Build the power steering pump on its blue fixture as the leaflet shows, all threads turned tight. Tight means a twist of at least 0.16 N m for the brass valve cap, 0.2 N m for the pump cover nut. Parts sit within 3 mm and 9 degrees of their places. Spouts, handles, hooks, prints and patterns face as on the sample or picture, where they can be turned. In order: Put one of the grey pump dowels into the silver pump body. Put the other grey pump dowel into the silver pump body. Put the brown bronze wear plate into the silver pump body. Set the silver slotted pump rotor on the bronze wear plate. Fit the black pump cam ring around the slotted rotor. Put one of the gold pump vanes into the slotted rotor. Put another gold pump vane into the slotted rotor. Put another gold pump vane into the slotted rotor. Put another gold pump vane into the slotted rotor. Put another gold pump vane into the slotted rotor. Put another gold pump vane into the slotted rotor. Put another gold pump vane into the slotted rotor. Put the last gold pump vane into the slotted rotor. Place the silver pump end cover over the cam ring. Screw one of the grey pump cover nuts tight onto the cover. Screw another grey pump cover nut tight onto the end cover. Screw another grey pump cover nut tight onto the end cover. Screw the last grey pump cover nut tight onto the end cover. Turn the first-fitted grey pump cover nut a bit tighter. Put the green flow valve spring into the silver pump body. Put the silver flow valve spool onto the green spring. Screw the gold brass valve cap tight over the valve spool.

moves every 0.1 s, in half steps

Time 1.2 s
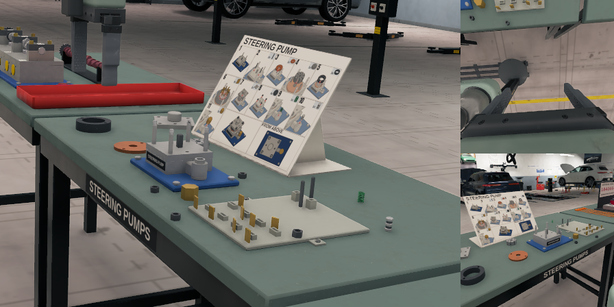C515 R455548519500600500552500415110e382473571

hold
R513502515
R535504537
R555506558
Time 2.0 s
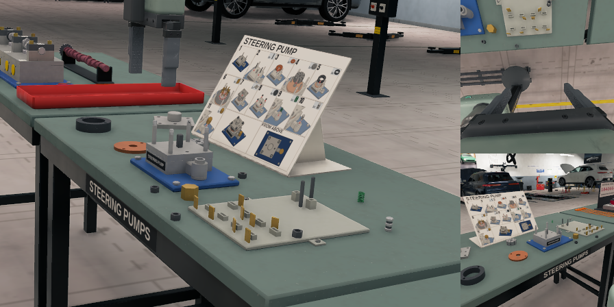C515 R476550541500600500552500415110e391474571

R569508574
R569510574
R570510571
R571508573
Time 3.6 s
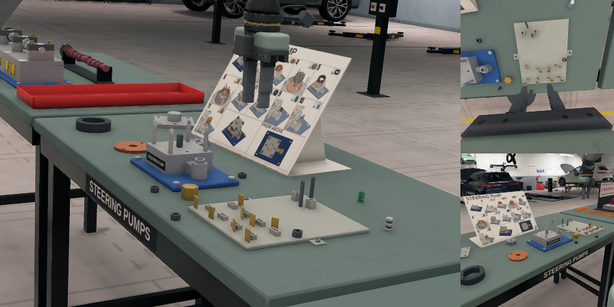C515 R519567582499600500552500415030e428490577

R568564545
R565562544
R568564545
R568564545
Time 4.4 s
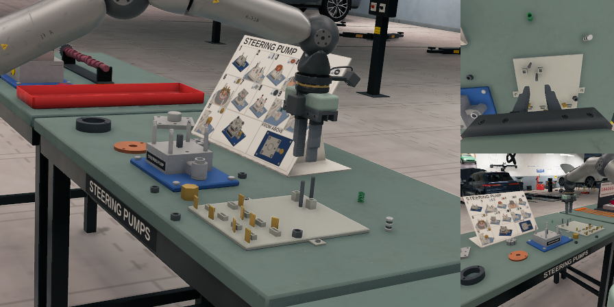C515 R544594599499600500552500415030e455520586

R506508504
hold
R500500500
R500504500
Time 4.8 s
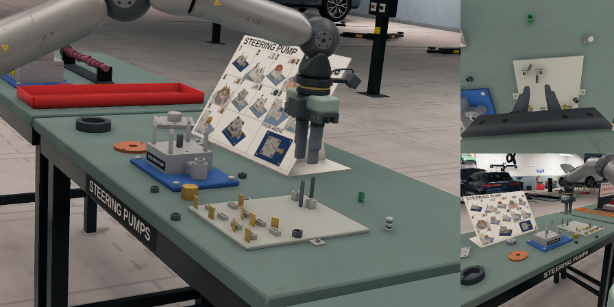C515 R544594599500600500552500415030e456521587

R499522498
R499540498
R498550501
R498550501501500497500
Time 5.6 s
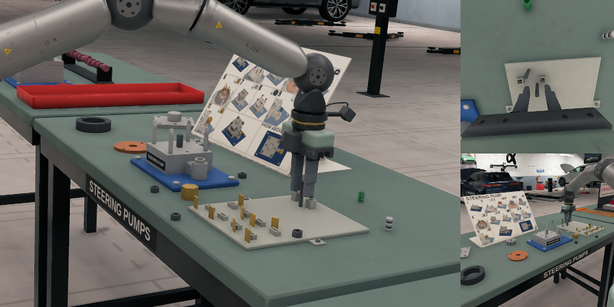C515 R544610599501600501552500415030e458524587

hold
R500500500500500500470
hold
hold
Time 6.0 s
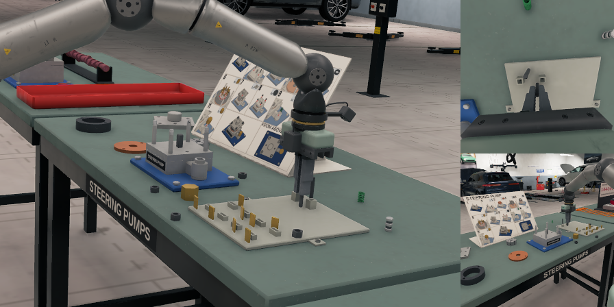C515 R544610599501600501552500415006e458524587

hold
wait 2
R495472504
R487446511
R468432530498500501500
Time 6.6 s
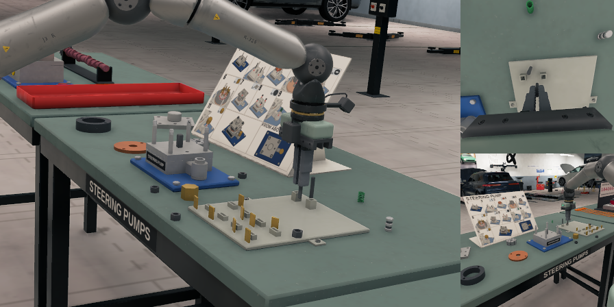C515 R542604600501600501552500415006e456521587

R450434546
R436446559
R427462565
R424472570
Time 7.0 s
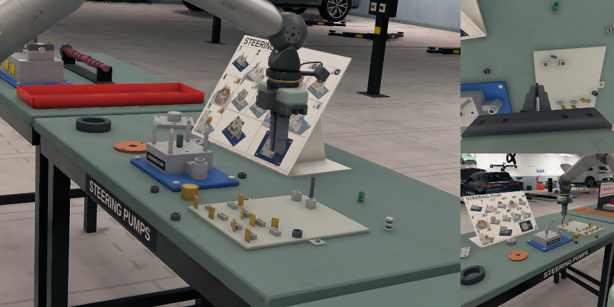C515 R529592612501600500552499415006e444506592

R422474570501502502500
R422476570
R422478570
R425478571
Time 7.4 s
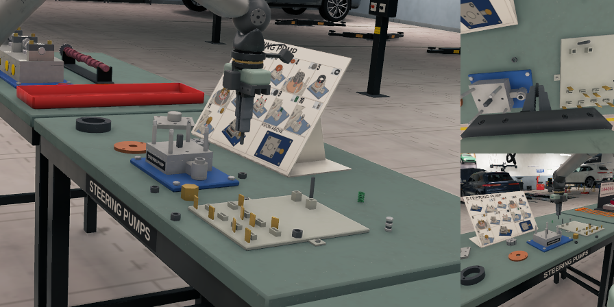C515 R511587628500600500551500414006e432495597

R424478570
R422478570
R422480570
R423490572500502500500
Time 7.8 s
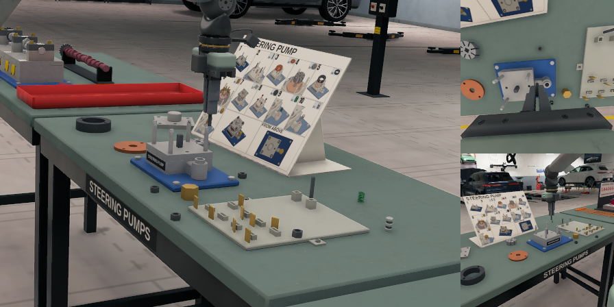C515 R493582643500600500551500414006e421489601

R424502570
R429526564
R441548556e496504518
R460564539e511512520
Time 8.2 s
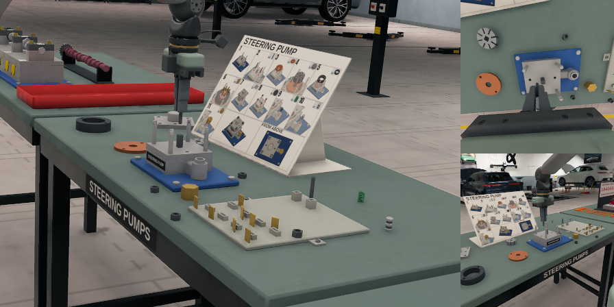C515 R478588658500600500551499414006e416487606

R482564516
R493542504
hold
hold
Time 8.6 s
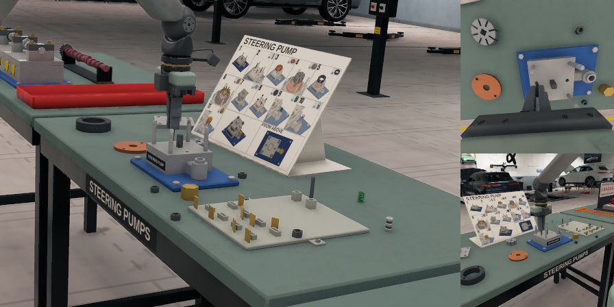C515 R475597660500600500550500414006e418490609

hold
hold
R501504502
R499508504501500502500
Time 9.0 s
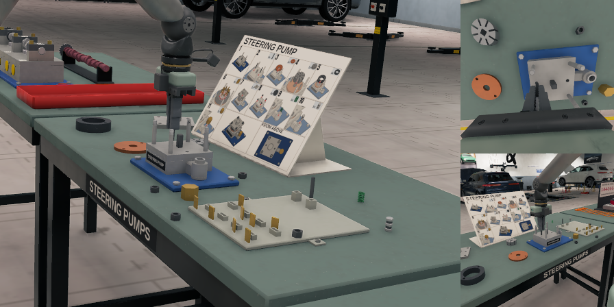C515 R475597660500600500551500414006e418490609

R499510503
R500508500
R500508500
R500508500
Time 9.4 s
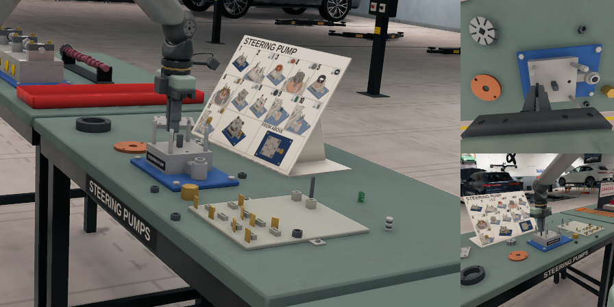C515 R475599660499600500551500414006e419490609

R500512500
R500514500
hold
hold
R500516500
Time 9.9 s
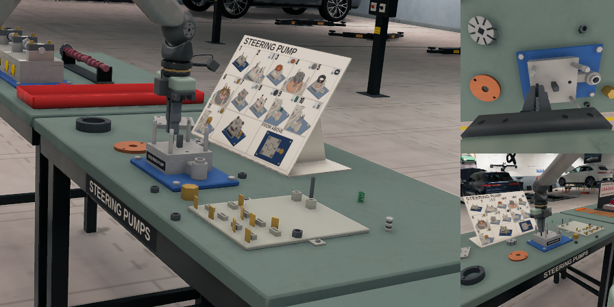C515 R475600660499600500551500414006e419491610

R500522500
R500524500
R500526500
R500528500
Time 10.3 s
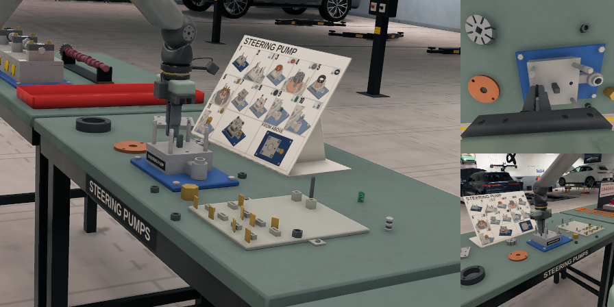C515 R475602660500600500551500414006e420491610

R500528500
R500528500500500500500
hold
hold
R501532502
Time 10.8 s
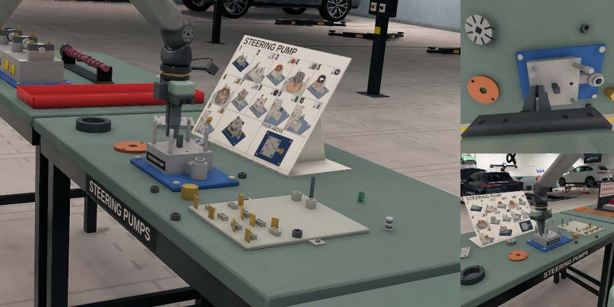C515 R475602660500600501550500414006e420491610

R501534502
R500536500
hold
hold
R501538502
R501540502
hold
hold
R500542500
hold
R501544502
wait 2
R500536500
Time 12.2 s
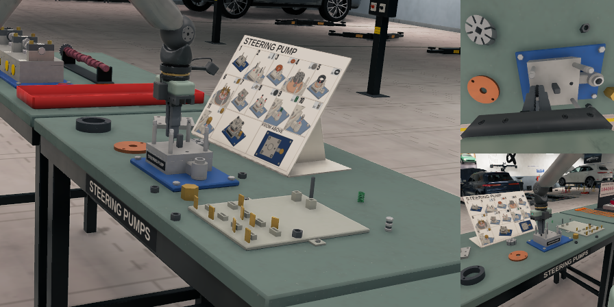C515 R475602660500600501550500414006e420492610

R500530500
R500522500
R500516500
R500508500
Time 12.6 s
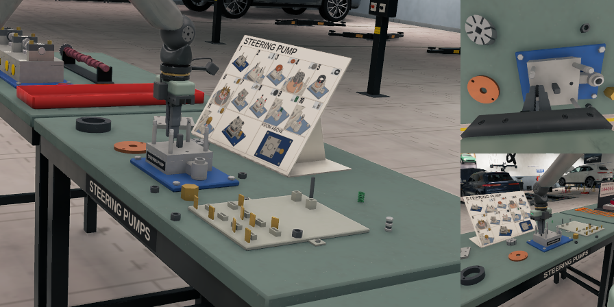C515 R475602660500600501550500414006e420491610

R500502500500500500516
hold
hold
R501500502
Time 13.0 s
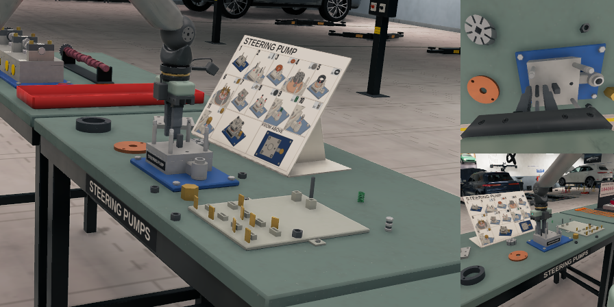C515 R475602660500600501550500414022e420491610

hold
R500500500
hold
hold
R500468500
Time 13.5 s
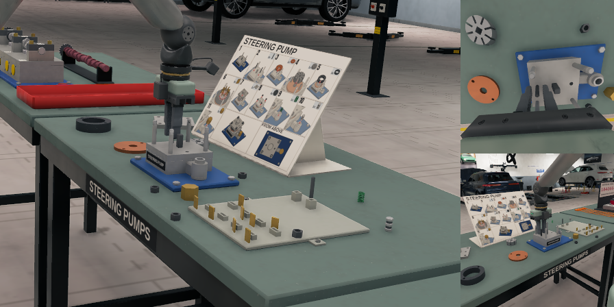C515 R475601660500600500550500414022e420491610

R504434499
R515428489
R534444476498500501500
R558470458
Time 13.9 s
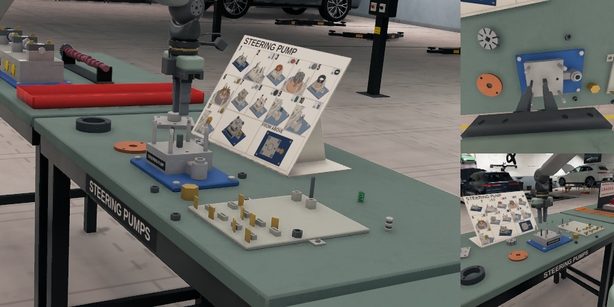C515 R480587657500600500551500414022e417488606

R575496446
R585512440
R585514440500500500508
R585516438
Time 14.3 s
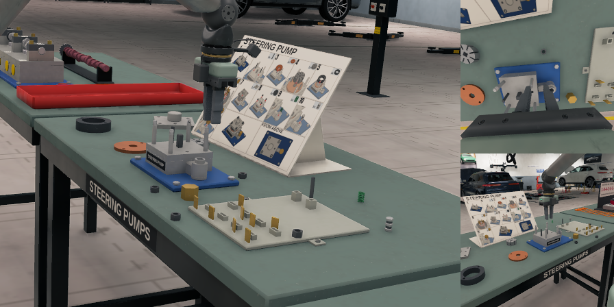C515 R497588645500600500551500414025e426492603

R585518438
R583518439
R583516441
R585516440
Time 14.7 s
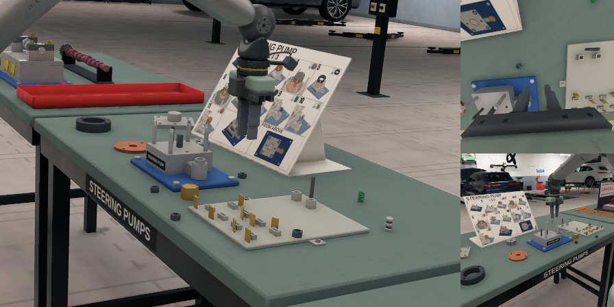C515 R516592632500600500551500414030e438501599

R585516438
R585516438
R583516441
R583518441
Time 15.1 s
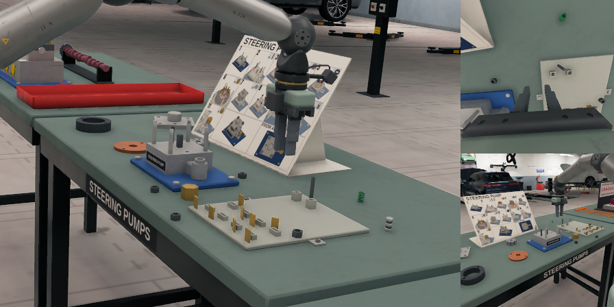C515 R537596616499600500551500414030e450515595

R582518441
R564524453
R543528471
R521518487
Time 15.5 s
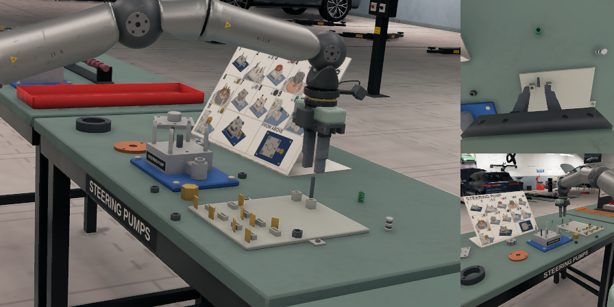C515 R550601607499600500550500414030e461533591

hold
hold
hold
R500520500
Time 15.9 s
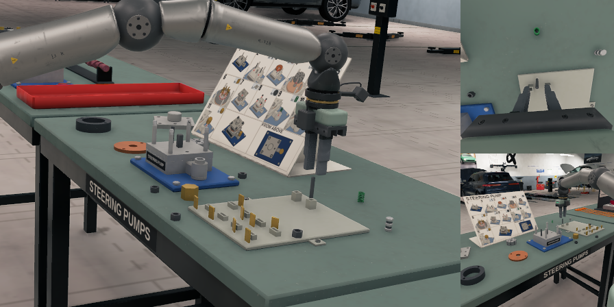C515 R550601607500600500550500414030e461534591

R498536501
R498542501
R498536501
R497522499
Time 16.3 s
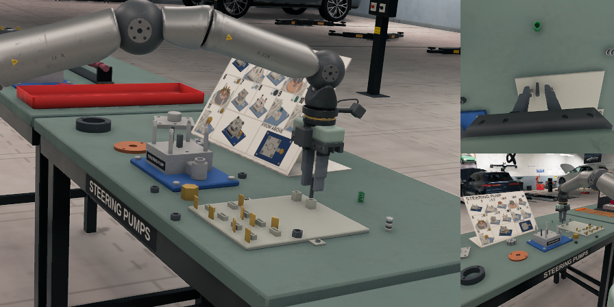C515 R549610607500600500550500414030e462535591

R500506500
R500500500502500499500
hold
hold
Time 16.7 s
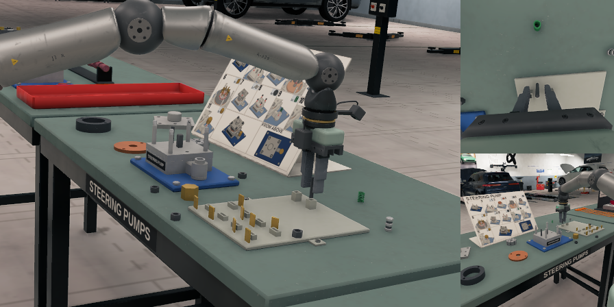C515 R549610607500600501550500414030e462535591

R500498500500500500470
hold
hold
hold
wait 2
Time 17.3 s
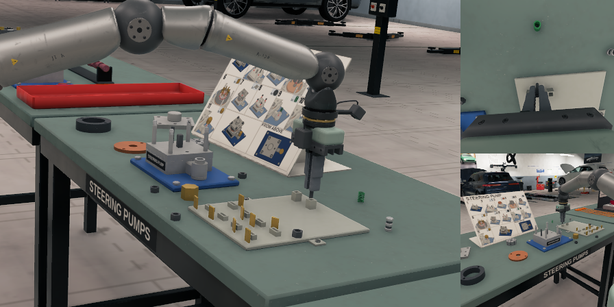C515 R549610607500600501551500414006e462535591

R493476504
R482454510
R458448525
R433458539498500501500
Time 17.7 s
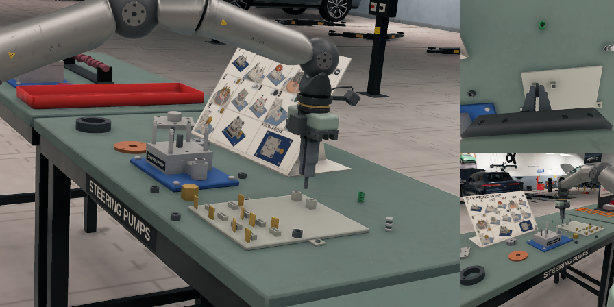C515 R545603610500600501550500414006e458526592

R417470549
R411484551
R410490551
R410490551
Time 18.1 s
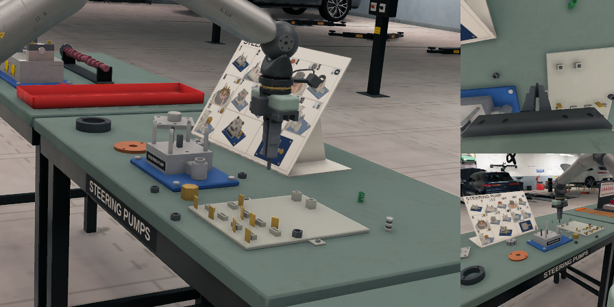C515 R525598621501600500550500414006e444507596

R411490551
R411490551
R411490551
R411490551
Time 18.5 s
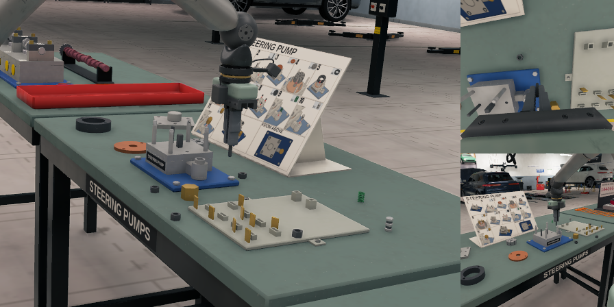C515 R505596632500600500550500414006e432495599

R411492551
R415494547
R434504537
R460514524
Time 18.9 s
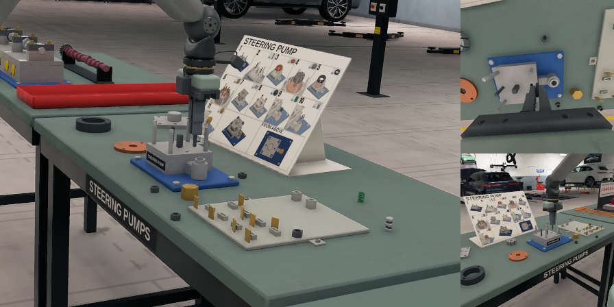C515 R487595642500600500550499414006e421489602

R483514512
R493504504
hold
hold
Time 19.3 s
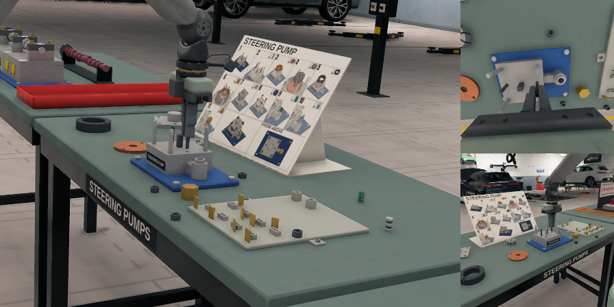C515 R484597644500600500550500414006e421489603

R502500499
R502506499
R500510500502500499500
R501510502
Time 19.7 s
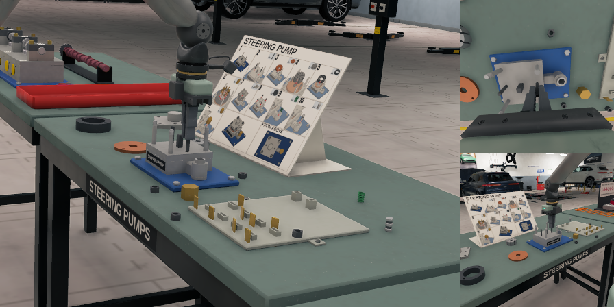C515 R485598644500600500550500414006e421489603

R500510500
R498512501
R500512500
R500510500
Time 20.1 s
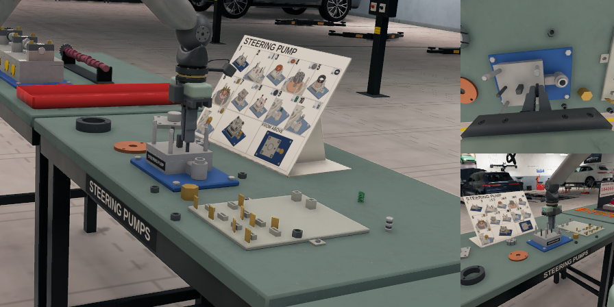C515 R485600644500600501550500414006e422490603

hold
R500508500
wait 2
R500512500
R500518500
R500522500
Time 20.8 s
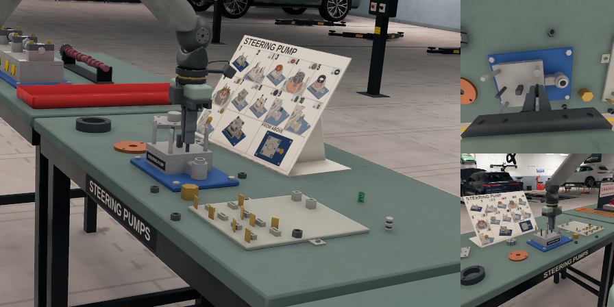C515 R485601644500600501550500414006e422490603

R500522500
R500524500
R500526500
R500532500
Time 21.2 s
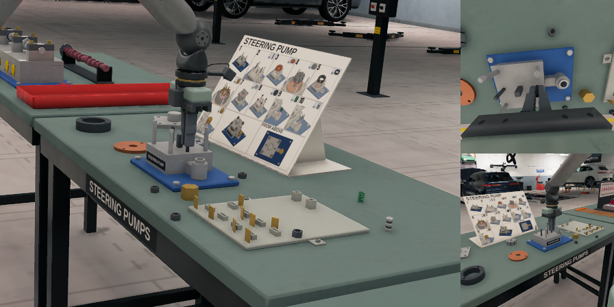C515 R485602644501600501550500414006e423490604

R500538500
R500540500
hold
hold
R500530500
